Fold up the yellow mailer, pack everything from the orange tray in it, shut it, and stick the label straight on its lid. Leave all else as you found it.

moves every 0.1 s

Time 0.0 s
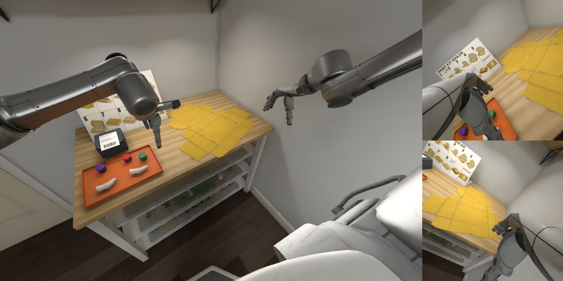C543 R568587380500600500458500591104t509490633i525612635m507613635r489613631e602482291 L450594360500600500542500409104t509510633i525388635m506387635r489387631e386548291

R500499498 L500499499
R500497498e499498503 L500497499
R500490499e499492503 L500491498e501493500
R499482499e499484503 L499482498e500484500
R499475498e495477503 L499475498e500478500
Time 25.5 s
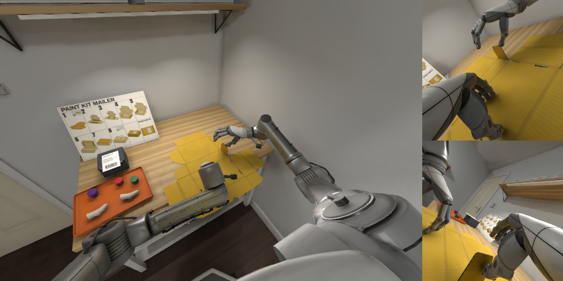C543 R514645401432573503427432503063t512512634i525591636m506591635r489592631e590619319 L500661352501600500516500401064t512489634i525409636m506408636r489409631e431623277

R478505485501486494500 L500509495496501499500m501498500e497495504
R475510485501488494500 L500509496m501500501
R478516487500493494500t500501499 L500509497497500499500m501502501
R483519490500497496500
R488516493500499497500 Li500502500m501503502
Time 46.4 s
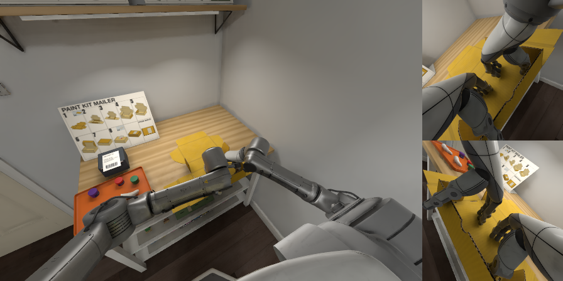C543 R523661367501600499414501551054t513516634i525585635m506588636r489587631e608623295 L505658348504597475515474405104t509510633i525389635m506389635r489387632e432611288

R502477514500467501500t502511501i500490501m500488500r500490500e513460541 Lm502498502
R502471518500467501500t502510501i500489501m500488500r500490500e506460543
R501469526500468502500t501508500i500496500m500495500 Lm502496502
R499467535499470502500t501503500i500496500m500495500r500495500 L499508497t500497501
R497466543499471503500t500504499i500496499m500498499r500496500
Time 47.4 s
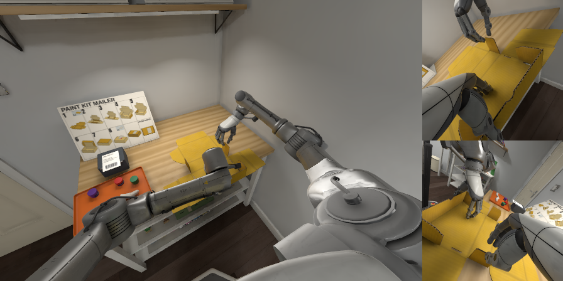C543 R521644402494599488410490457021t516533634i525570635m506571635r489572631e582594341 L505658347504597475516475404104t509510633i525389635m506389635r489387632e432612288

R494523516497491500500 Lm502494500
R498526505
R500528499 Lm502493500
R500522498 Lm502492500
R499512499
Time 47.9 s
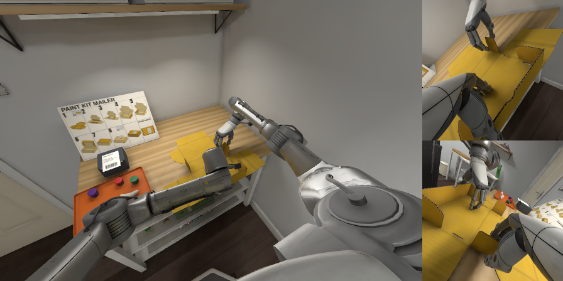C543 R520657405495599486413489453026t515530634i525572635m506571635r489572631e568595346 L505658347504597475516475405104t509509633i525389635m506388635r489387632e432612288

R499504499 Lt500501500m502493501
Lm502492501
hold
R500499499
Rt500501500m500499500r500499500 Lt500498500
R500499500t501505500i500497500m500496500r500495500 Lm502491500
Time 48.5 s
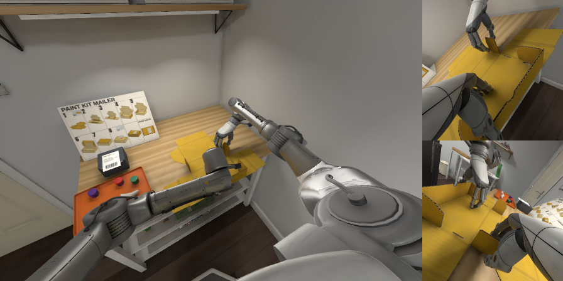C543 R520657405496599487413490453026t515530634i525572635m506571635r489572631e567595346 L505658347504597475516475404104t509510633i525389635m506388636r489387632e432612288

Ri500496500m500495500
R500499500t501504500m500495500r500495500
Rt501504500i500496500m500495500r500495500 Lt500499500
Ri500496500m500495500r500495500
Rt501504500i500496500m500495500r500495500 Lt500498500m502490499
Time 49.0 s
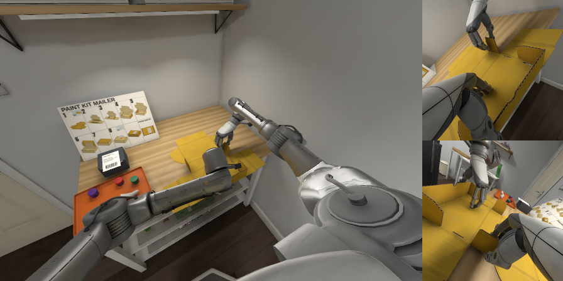C543 R520657405496599486413490453012t516537634i525566635m506563635r489564631e567595346 L505658347504597475516475404104t509509633i525389635m506389636r489387632e432612288

Rt501504500i500496500m500495500r500495500
Ri500496500m500495500r500495500 Lt500497500
Rt501503500i500496500m500495500r500495500 Lm502489499
Rt501504500i500496500m500499499 Lt500498501
Rt500499500i500496500m500500499
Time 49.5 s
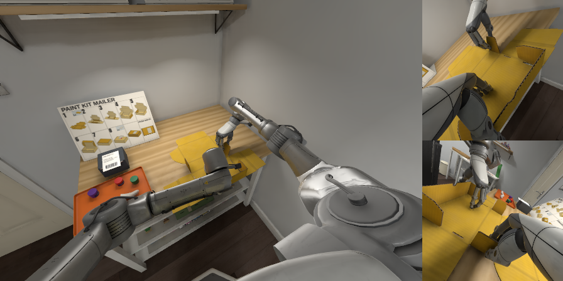C543 R520657405495599487413490453002t517541635i525559635m506558636r489556632e567595346 L505658347504597475516475404101t509506633i525389635m506388635r489387632e432612288

Ri500495500
Rt501511496i499496498m500495498r500497500 Lt500499500
Rt503526490i497490495m500492497
Rt505536482i496485491m499490495 Lm502489500
Rt504534483i496483491m499488494
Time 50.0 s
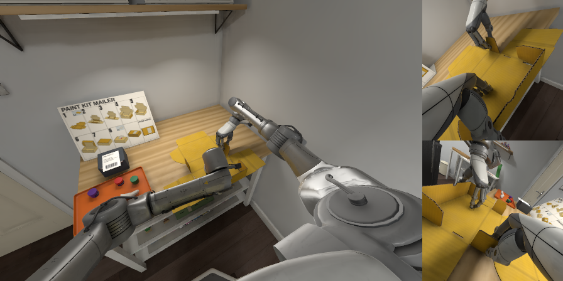C543 R520657405495599486413490453000t518544633i524557635m507558635r489553632e567595346 L505658347504597475516475404102t509506633i525389635m506388635r489387632e432612288

R502497497505500503500t504532484i497482491
R504494494512499507500t503531484 Lm502488499
R506492490517499510500t503531484
R506492488518499511500t503531484m499487493
R506493487518499511500t503531484
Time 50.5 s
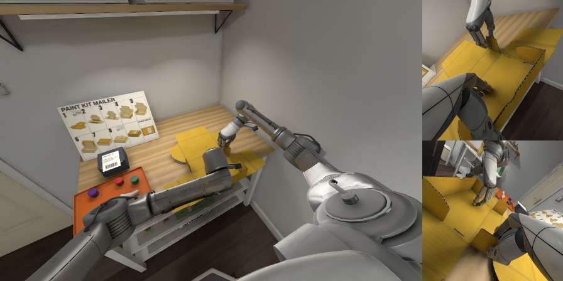C543 R521655403484599507414490449000t518544633i523557634m507558635r489553632e584601337 L505657347504597475516475404102t509507633i525389635m507388636r489387632e432612288

R505493487518499511500t503531484
R506494487518499511500t502531484 Lm502487498
R506495487518499511500t502531484m497487493 Lm502486498
R506497486518499510500t502531485
R506498486519499510500t502531485i498482492
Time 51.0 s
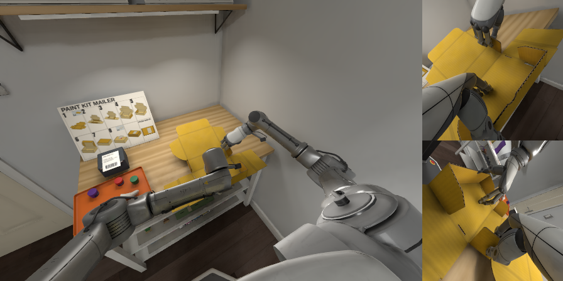C543 R523652398468587537416493445000t518544633i523558635m505557635r489553632e601609321 L505658347504597475515475404102t509507633i525389635m507389635r489387632e431612288

R506500486519498510500t502531484 Lm501485498
R506501486518498511500t502531484
R506503486518499511500t502531484
R507505486518499510500t501531484 Lm500485498
R508507484518499509500t501531484
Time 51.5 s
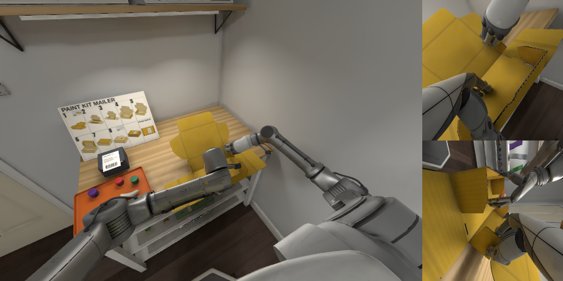C543 R526650394454563562418497442000t518544633i523558635m504557635r489553632e609618303 L505658347504597475515475404102t509507633i525389635m507388635r489387632e431612288

R509509482518499509500t501531484 Lm500484498
R507509486513499506500t501530484
R504508492t504532483i498482491m502490494
Rt504532483
R500506499t504532483
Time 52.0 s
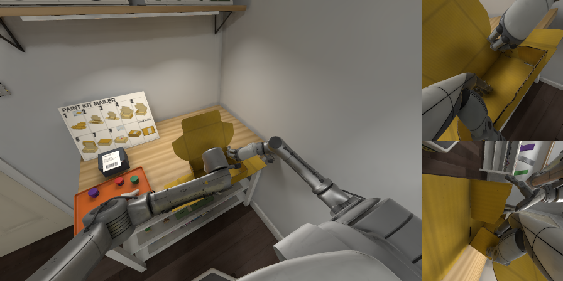C543 R528650390448546572419501441000t518544633i525558635m506557635r489553632e610623292 L505658348504597475515475404102t509507633i525389635m507387635r489387632e431612289

Rt504532483
Rt504532483
Rt505532483
R501507497500500500500t505532483
R503509493502501501500t505532483
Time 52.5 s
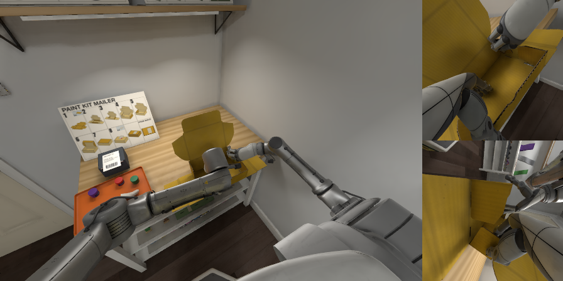C543 R529650390448545573419501442000t518545633i526558635m508557635r489553632e610623292 L505658348504597475515475404102t509507633i525389635m507387635r489387632e432612289

R504511489504502502500t505533483
R505512488505502502500t504532483m498490495
R505514489504501502500t504532483
R503516493503501501500t504532483
R502516496t504532483 Lm500485498
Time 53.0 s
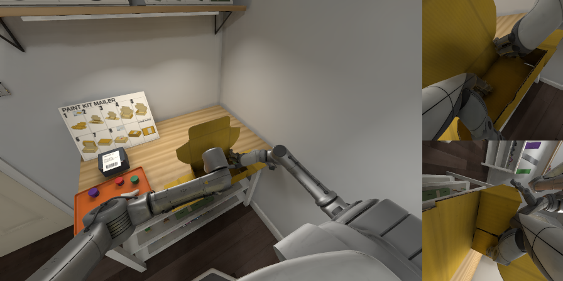C543 R530653386449536578417503444000t518545633i526558635m506557634r489553632e610627283 L505658348504597475515475404102t509507633i525389635m507387635r489387632e431612289

Rt504532483
R500514499t504532483 Lt500502500
Rt504532483 Lt499503500
Rt504532483 Lt499503500
Rt504532483
Rt504532483
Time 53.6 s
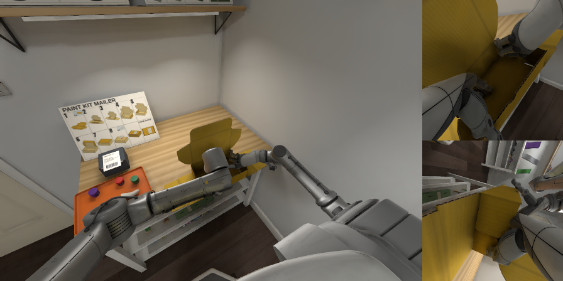C543 R531653386449538577417503444000t518545633i526558635m506557634r489553632e610627284 L505658348504597475515475404104t509511633i525389635m507386635r489387632e432612289

Rt504532483 L498503501e498497502
Rt504532483 L498489499496501499500m500487499e492485510
Rt504532483 L499473499497502499500e491478514
R499512500t504532483 L503457499498503499500m500505500e493472517
Rt504532483 L509451503501505500500m500512501e497464521
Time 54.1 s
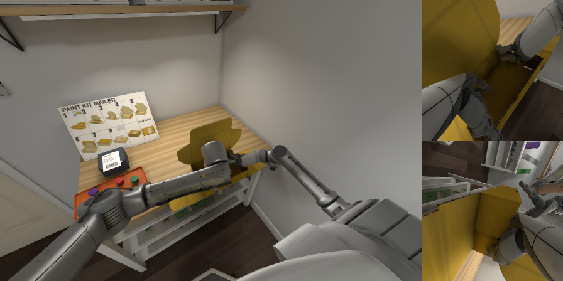C543 R531653385449538577417503444000t518545633i526558635m506557634r489553632e611627283 L506648346504596473513472405104t509510633i525389635m507375634r489387632e429604294

Rt504532483 L517448512505507500500m500511501e505460523
Rt504532483 L524448521508509500500m500506501e511450526
Rt504532483 L527448525509510500500m500503500e512441526
Rt504532483 L525452528509510500500e512437523
Rt504532483 L517461532509510500500e508444516
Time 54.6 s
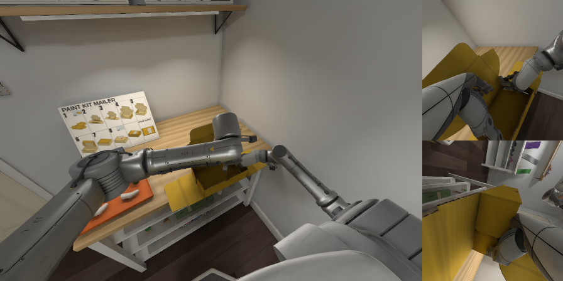C543 R531653385449538577417503444000t518545633i526558635m506557634r489553632e611627283 L517622357500599484498484401104t509510633i525389635m507387635r489387632e433577306

Rt504532483 L506474536508510499500e503463509
Rt504532483 L493489539508510499500e496484503
Rt504532483 L483502540508511498500
Rt504532483 L477511539509511498500
Rt504532483 L474518536509512497500
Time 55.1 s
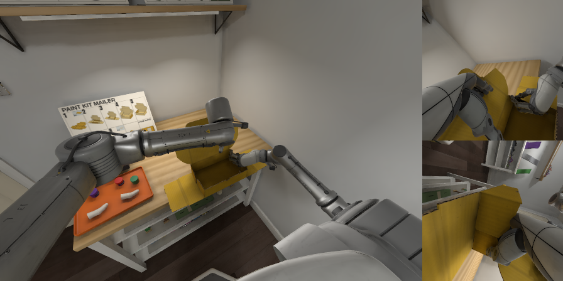C543 R531653386449538577417503444000t518545633i526558635m506557634r489553632e610627283 L515616374499600496482496402104t509510633i525389635m507388635r489389632e431568308

Rt504532483 L474523534509512497500r499496499
Rt504532483 L473523521509511497500
Rt504532483 L472516494509509497500r499494498e458519486
Rt504532483 L469507467509507497500e443522478
Rt504532483 L467502447508505496500r498498499e438530469
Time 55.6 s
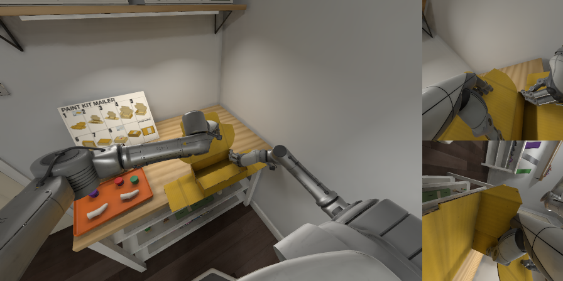C543 R531653385449537578417503444000t518545633i526558635m506557634r489553632e610627282 L503624382504599511463512408104t509510633i525389635m507388635r489385631e413577302

Rt504532483 L467499439507504496500r498500500e440531463
Rt504532483 L468498436507504496500
Rt504532483 L468498436507505497500r499501501
Rt504532483 L467501436506505497500r501502501
Rt504532483 L464507437507505496500e451524442
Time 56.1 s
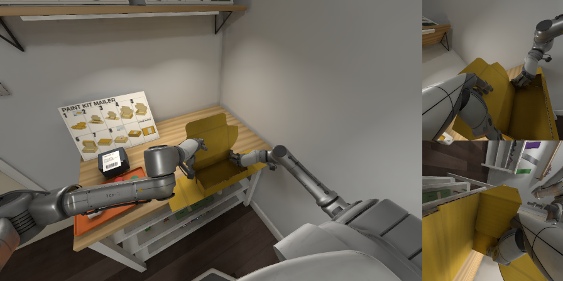C543 R531653386449538577417503444000t518545633i526558635m506557634r489553632e611627283 L485622349513595527457530415104t509510633i525389635m507388635r488385631e385592281

Rt504532483 L462516441508504495500e454530430
Rt504532483 L460525445509504494500e459535416
Rt504532483 L459532449510504494500e466535404
Rt504532483 L458537452511504493500e475532394
Rt504532483 L458539453511504493500
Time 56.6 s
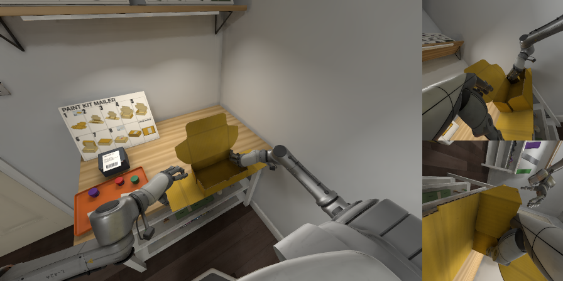C543 R531653386449538577417503444000t518545633i526558635m506557634r489553632e611627283 L465633323525587542456549425104t509510633i525389635m507388635r489386631e366608238

Rt504532483 L460542455511503494500
Rt504532483 L465547459510503494500
Rt504532483 L472554466508503495500
Rt504532483 L483560478
Rt504532483 L493562490
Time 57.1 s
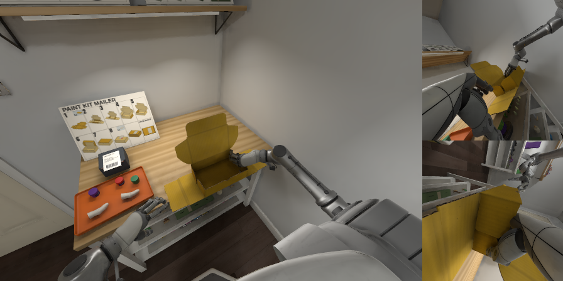C543 R531653386449538577417503444000t518544633i526558635m506557634r489553632e611627284 L449657306536577553457564436104t509510633i525389635m507388635r489386631e377624191

Rt504532483 L499562497
Rt504532483 L502558500
Rt504532483 L506547504
Rt504532483 L511534508
Rt504532483 L516521513
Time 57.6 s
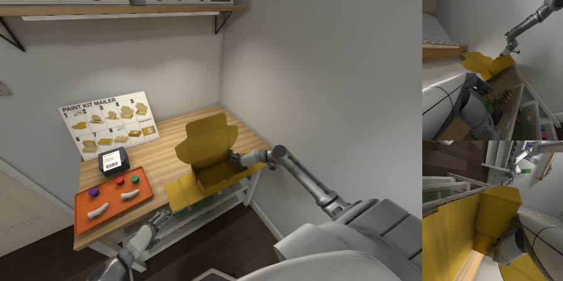C543 R531653386449538577417503444000t518544633i526558635m506557634r489553632e611627283 L450683307536577553458564436104t509510633i525389635m507388635r489386631e396637188

Rt504532483 L516513513
Rt504532483 L510506509
Rt504532483
Rt504532483
Rt504532483
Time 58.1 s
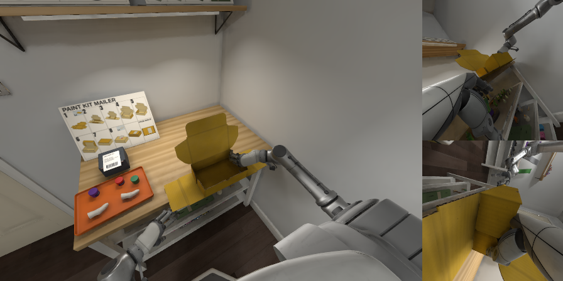C543 R531653386449538577417503444000t518545633i526558635m506557634r489553632e611627283 L454686310535577553458564436104t509510633i525389635m507388635r489386631e400640191

Rt504532483
Rt504532483
Rt504532483 L501501502
Rt504532483
Rt504532483
Rt504532483
Rt504532483
Rt504532483 L501499501t500497501i500499500m500502501r500501500
Rt504532483 L503482503500501500500t501494501i500503500m500505500r500505500
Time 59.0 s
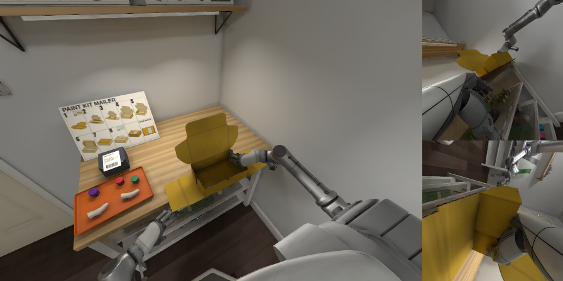C543 R531653386449538577417503444000t518545633i526558635m506557634r489553632e611627283 L455686311535577553458564436104t509509633i525389635m507388635r489387631e400640191

Rt504532483 L505460506501503500500t501494500m500505500r500505500
Rt504532483 L504454508501507499500t501496500i500505500m500504500r500505500
Rt504532483 L502460509501511499500t501497500i500504500m500505500r500505500
Rt504532483 L501465511503513500500t501495500i500505500m500505500r500505500
Rt504532483 L503466514505514501500i500504500m500505500r500505500
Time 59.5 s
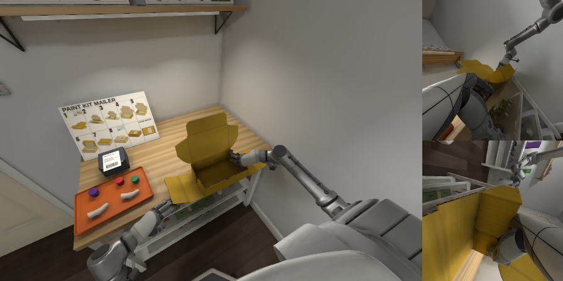C543 R531653386449538578417503444000t518544633i526558635m506557634r489553632e611627283 L457666314542575550450566444087t510501634i525397636m506398635r489395631e382630202

Rt504532484 L506468517505514501500t501496500i500504500m500505500r500505500
Rt504533484 L509469519505514502500t501495500i500504500m500505500r500505500
Rt504533484 L513470522506514502500i500504500m500505500r500505500
Rt504533483 L517471524506515502500t501495500i500504500m500505500r500505500e490483547
Rt504533483 L520474525505515502500t501495500i500504500m500505500r500505500e495484550
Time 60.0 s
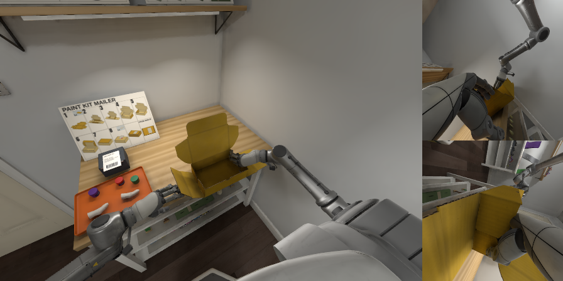C543 R531653386449538578417503444000t518544633i526558635m506557634r489553632e611627283 L462651323552572546436569465072t511494634i525403636m507408636r489404631e372620224

Rt504533483 L522477526505515503500i500504500m500505500r500505500e498483552
Rt504532483 L525481527505514503500t501496500i500504500m500505500r500505500e503484553
Rt504532483 L527484527504513503500t501496500i500504500m500505500r500505500e508486552
Rt504532483 L527489522503509503500t501495500i500505500m500505500r500505500e512491542
Rt504532483 L527495517t501496500i500505500m500505500r500505500
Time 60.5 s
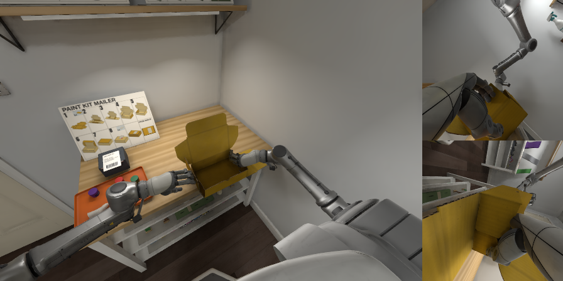C543 R531653386449538577417503444000t518545633i526558635m506557634r489553632e611627283 L475641335558571539427567486057t512487634i525411635m507417635r489412631e375613249

Rt504532483 L527500513500501500500t501496500i500505500m500505500r500505500
Rt504532483 L527504511t501496500i500505500m500505500r500505500
Rt504532483 L528513509t501496500i500505500m500505500r500505500
Rt504532483 L529522507500499501500t501496500i500505500m500505500r500505500
Rt504532483 L523523505497498506500t501496500i501504500m500505500r500505500
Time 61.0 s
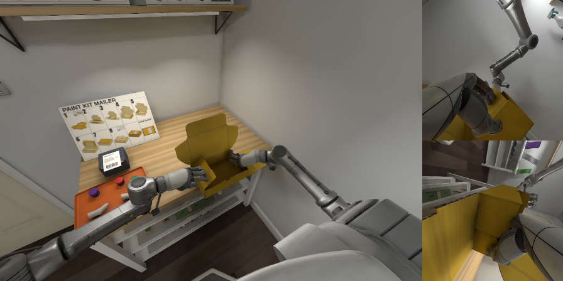C543 R531653386449538577417503444000t518545633i526558635m506557634r489553632e611627283 L489645340559571538427567487042t513481634i524419635m506426635r489420631e385618257

Rt504532483 L513518503495497513500t501496500i501505500m500505500r500505500
Rt504532483 L505513503493496518500t500501500i500505500m500499500r500505500
Rt504532483 L504513503492496519500i500505500r500505500
Rt504532483 L503512503492496519500t500496500i500502500m500502500r500506500
Rt504532483 L502511502493496518500t501492499i500504499m500503500
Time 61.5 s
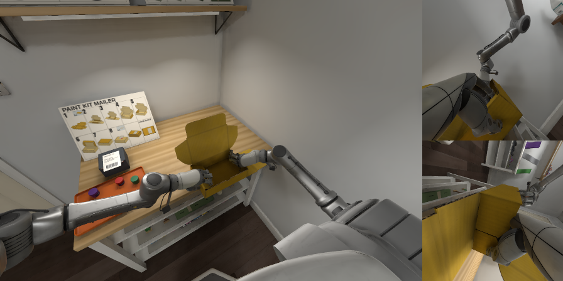C543 R531653386449538577417503444000t518544633i526558635m506557634r489553632e611627283 L492652341538586534414547477039t514480634i525423636m506426635r489427631e383594278

Rt504532483 L501510502493496518500t500493499
Rt504532483 L501510502492497519500t500493499i499506499m500504499r500502500
Rt504532483 L500510502492497519500t500494499i499506499m500504499
Rt504532483 L500509502493496517500t499494499i499506499m500504499r500502500
Rt504532483 L499507501495497514500t499493499i500506499m500504499r500502500
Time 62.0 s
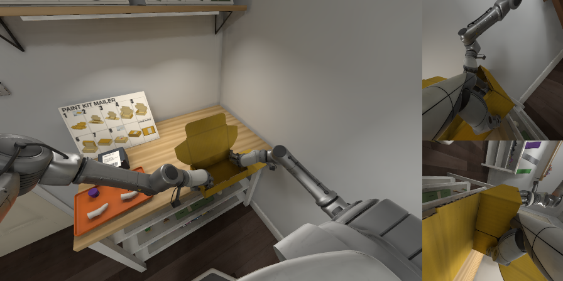C543 R531653386449538577417503444000t518544633i526558635m506557634r489553632e611627283 L491658341507597524407515467025t515471633i524428635m506431634r489432631e400560300

Rt504532483 L498505500496498512500t499494499i500505499m500504499
Rt504532483 L497503500497498509500t498493499i500505499m500504499r500502500
Rt504532483 L498502500498499506500t498493499i500506499m500505500r500503500
Rt504532483 L497501500498499504500t500491498i499506499m500503500
Rt504532483 L498500499499500502500t500491498i499506499m500504500r500503500
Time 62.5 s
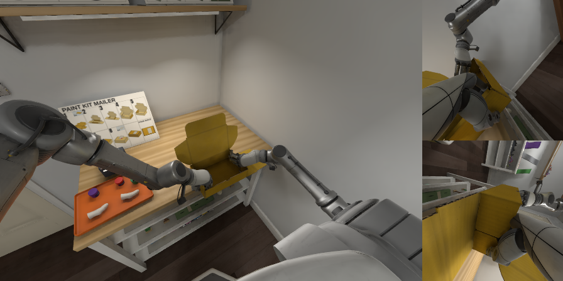C543 R531653386449538577417503444000t518544633i526558635m506557634r489553632e611627283 L489660341490598518407497463010t517462632i524435634m506437634r489436631e413547306

Rt504532483 L498500500t500490497i499507499m500505499r500503500
Rt504532483 L499500500t500490497i500507498m500505499r500503500
Rt504532483 Lt500489497i499508498m500506499r500503500
Rt504532483 Lt500488496i499509497m500506498r500503500
Rt504532483 Lt500486495i499510497m499507497r500503500
Rt504532483 Lt500484494i499511497m499508497r500503500
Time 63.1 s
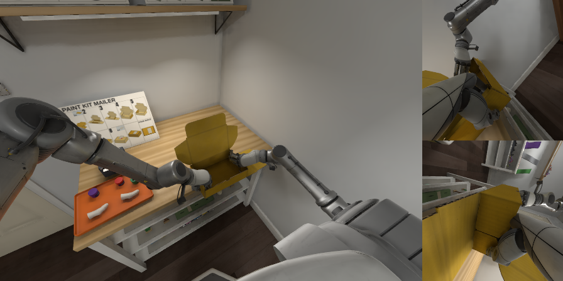C543 R531653386449538577417503444000t518544633i526558635m506557634r489553632e611627283 L489660341490598518407497464005t517460632i525438634m506440634r489441631e414547306

Rt504532483 Lt500483494i499511496
Rt504532483 Lt500481493i498512496m500509497r500504498
Rt504532483 Lt501479492i498513495m500509496r500504498
Rt504532483 Lt501478491i498514495m499510496
Rt504532483 Lt501476490i498515494m499511495
Rt504532483 Lt501475490
Rt504532483 Lt501474489i497516494
Rt504532483 Lt501473488i497516493m500512494
Rt504532483 Lt501473487i497517492
Rt504532483 Lt501472487
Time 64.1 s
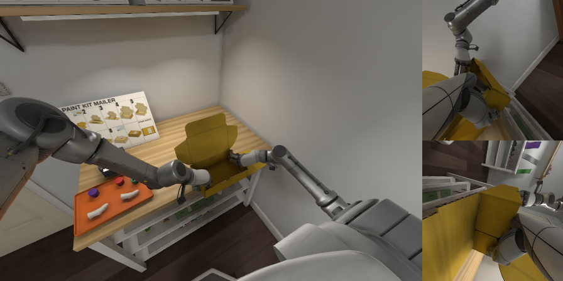C543 R531653386449538577417503444000t518544633i526557635m506557634r489553632e611627283 L489660341490598518407497464003t517460633i525439635m508441635r489442631e414547306

Rt504532483 Lt501471486i498518492m498513494
Rt504532483 Lt501471486
Rt504532483 Lt501471486
Rt504532483 Lt501471486m498513493
R500500500500500500500t504532483 Lt501471486
Rt504532483 Lt501471486
Rt504532483 Lt501471486
Rt504532484m499489495 Lt501470486
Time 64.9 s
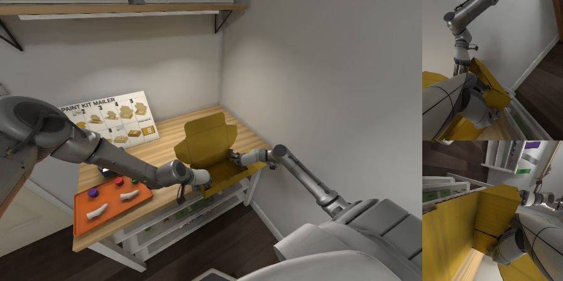C543 R531653385449538577417503444000t518545633i526558635m506557635r489553632e611626282 L489659341490598518407497464003t517460633i525440635m507441635r489443631e413546305

Rt504532484 Lt501470486
R500499499t504532484 Lt501470486i497517492
Rt504532483 Lt501470486
Rt504532483 Lt501470486
R499500498t504532483 Lt501470486
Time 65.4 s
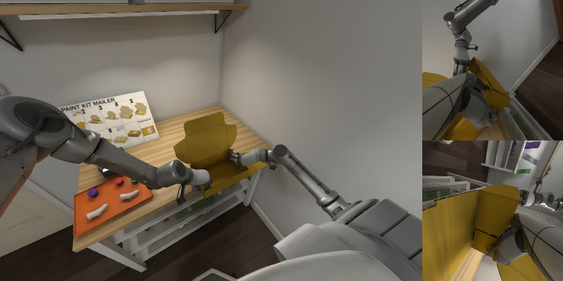C543 R531652385449538577417503444000t518545633i527558635m505557635r489553632e611626282 L489659340490598518407497464003t517460633i524440634m507441635r489443631e413546305

R500499499t504532483 Lt501470486m499513493r500502499
R500499499t504532483 Lt500470486
Rt504532483m500488494 Lt500470486
Rt504532483 Lt500470486m497514493
Rt503530485i495483492m500489494 Lt500470486i498517493
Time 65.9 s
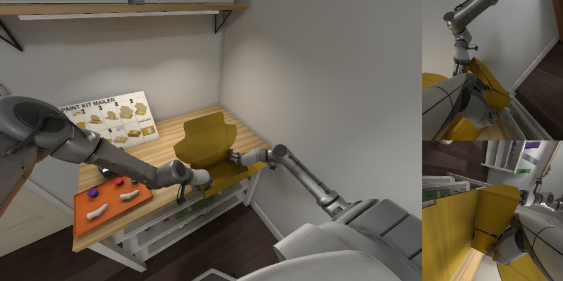C543 R531652385449538577417503444000t518545633i527558635m506557635r489553632e611626282 L489659340490598518407497464003t517460633i524440634m507441635r489442631e413546305

Rt501515494i497492497m500495498 Lt500470486
Rt500499500i501500500m499500500 Lt500470486
Ri501500500m499500500r500501500 Lt500470486m502513493
Ri501501500m500501500 Lt500470486
Rt500501500r500502500 Lt499470486
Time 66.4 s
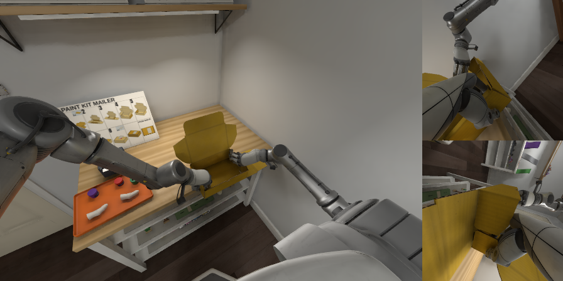C543 R531652385449538577417503444001t517542634i527559635m505559636r489553631e611626282 L489659340490598518407497464003t517460633i524440635m505442635r489442631e413546305

Rt500500499i500502499m500502499r500502500 Lt499470486
Rt499496499i500505499m500506499r500506500 Lt499470486m500514492r500502500
Rt498490500i499510500m500509500r500512500 Lt499470486
Rt498488501i499511501m501511501r500516500 Lt499470486
Rt498488501i498511501m501511501r500510499 Lt499470486r500503499
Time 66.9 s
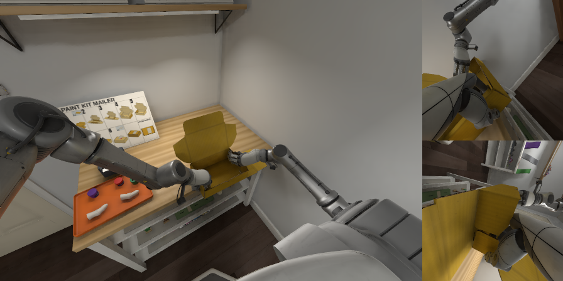C543 R531652385449538577417503444020t516533634i526569635m506568635r489566631e611626282 L489660340490598518407497464003t517460633i524440635m504442635r489443632e413546305

Rt498489500i499510500m501511500r500514500 Lt499470486
Rt498489500i499511500m500511500r500512500 Lt498470486
Rt498489500i500511500m500511500r500513500 Lt498470486
Rt498489500i500511500m500511500r500512500 Lt498470486
Rt499492500r500509500 Lt498470486
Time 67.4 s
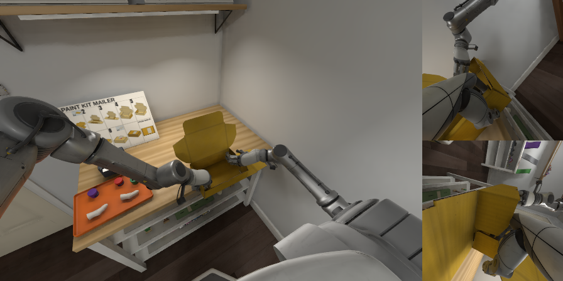C543 R531652385449538577417503444052t513517634i525585635m506585636r489584631e611626282 L489660340490598518407497464003t517460633i524440635m504442635r489443632e413546305

Lt498470486
Lt498470486
Rm500501500 Lt497470486
Lt497470486
Lt497470486
Lt497470486m501514492
Lt497470486
R499501498 Lt496470486m502515492
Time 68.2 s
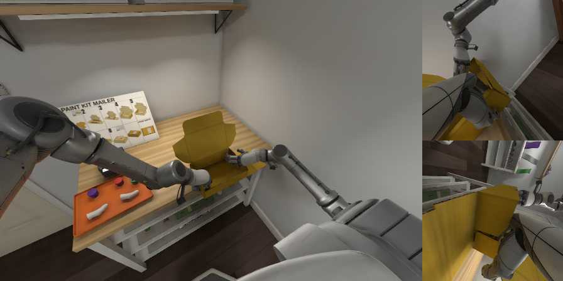C543 R531652385449538577417503444064t512511634i525590635m507591636r489591631e611626281 L489660340490598518407497464003t517460633i524440635m502442634r488444631e413546305

R499505497 Lt496470486m503515492r500501500
R500502496 Lt496470486m503515491
R501493496498500498500 Lt496470486i497517492m502514492
R502481495494500495500 Lt496471486m498512493r500502499
R502469492491501492500 Lt496470485i498517492
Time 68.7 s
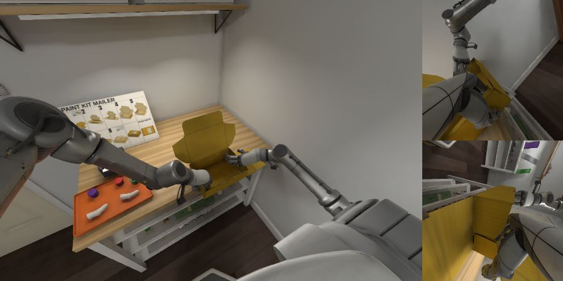C543 R531651384450542576417503444064t512511634i525590635m507591636r489591631e613624282 L489660340490598518407497464003t517460633i522440635m505442634r488443632e413546305

R500464490487502490500 Lt495470486m500514492
R496465489484502489500 Lt495470486m499513493
R489469488480503487500 Lt495470486r500501500
R483474488476505485500 Lt495470486m502514492
R477478487473506484500 Lt495470486
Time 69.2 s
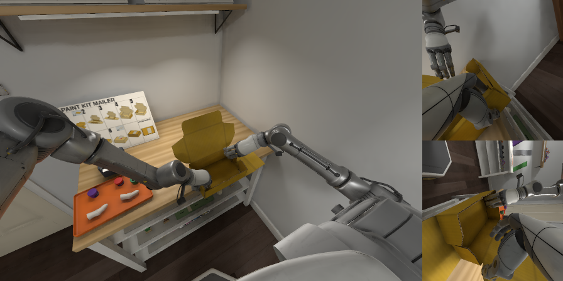C543 R528636378466573559415504447064t512511634i525590635m507591636r489591631e620608297 L489660340489598518407497464003t517460633i523440635m502443634r488444632e413546305

R474482486472507484500 Lt494470485m504515491r501501500
R469487484474506485500 Lt494470485m504515491
R463493482479504487500 Lt494470485r501500500
R459500481484502489500e459504537 Lt493470486m502514492
R458506481487501491500 Lt493470486m499512494
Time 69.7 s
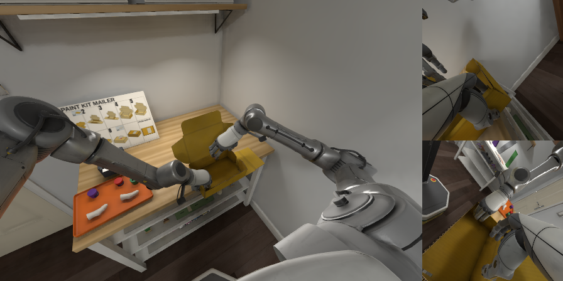C543 R513633369492596526412505454064t512511634i525590635m507591636r489591631e607601321 L489660340489598518407497464003t517461632i523440634m506443634r489444632e413546304

R457509481489500492500 Lt493470486
R457509481490500493500 Lt493470486m501513492
R461508483491500494500 Lt493470486
R467507485493500495500 Lt493470486m502514492
R478504490496500497500 Lt492470486m503515492r500499500
